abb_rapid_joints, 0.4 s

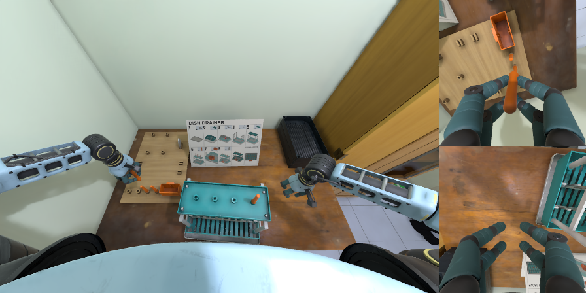R joints 31 74 -68 120 -122 68 134, 334 -299 209, 0 0 -100, -9 100 0, 22, tips 19 -19 131, 19 19 131, -19 19 131, -19 -19 131. L joints 75 81 -107 109 75 -61 16, 374 392 234, 0 1 -100, -96 27 0, 7, tips 18 12 129, 19 -11 130, -19 -5 131, -19 4 131. Torso joints 868. Base. Camera 124 3 836, 57 2 -82, 3 -100 0
T_ROB_R: MoveAbsJ [31.4,74.0,-67.8,120.1,-121.7,68.3,134.2], vmax, fine, tool0;
T_ROB_R: g_MoveTo 21.8;
T_ROB_R: Set_thumb [18.6,-19.0,131.1];
T_ROB_R: Set_index [18.6,18.9,130.9];
T_ROB_R: Set_middle [-18.6,19.2,130.9];
T_ROB_R: Set_ring [-18.6,-18.9,130.8];
T_ROB_L: MoveAbsJ [75.1,81.3,-107.5,108.8,75.5,-60.5,16.1], vmax, fine, tool0;
T_ROB_L: g_MoveTo 6.9;
T_ROB_L: Set_thumb [18.5,12.2,129.0];
T_ROB_L: Set_index [18.6,-10.9,130.5];
T_ROB_L: Set_middle [-18.6,-4.8,131.2];
T_ROB_L: Set_ring [-18.6,4.0,130.9];
Set_torso [867.7];
Set_base [0.0,0.0,0.0];

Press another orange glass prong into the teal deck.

T_ROB_R: MoveAbsJ [31.5,74.1,-67.8,120.2,-121.6,68.3,134.1], vmax, fine, tool0;
T_ROB_R: g_MoveTo 21.9;
T_ROB_R: Set_thumb [18.6,-19.0,130.3];
T_ROB_R: Set_index [18.6,19.6,130.9];
T_ROB_R: Set_middle [-18.6,19.4,130.9];
T_ROB_R: Set_ring [-18.6,-19.7,130.8];
T_ROB_L: MoveAbsJ [80.3,72.9,-103.8,120.0,75.4,-72.0,18.7], vmax, fine, tool0;
T_ROB_L: g_MoveTo 0.0;
T_ROB_L: Set_thumb [18.5,-18.0,108.4];
T_ROB_L: Set_index [18.6,32.9,90.7];
T_ROB_L: Set_middle [-18.6,39.3,85.5];
T_ROB_L: Set_ring [-18.6,-40.2,85.3];
Set_base [-0.1,0.2,0.0];
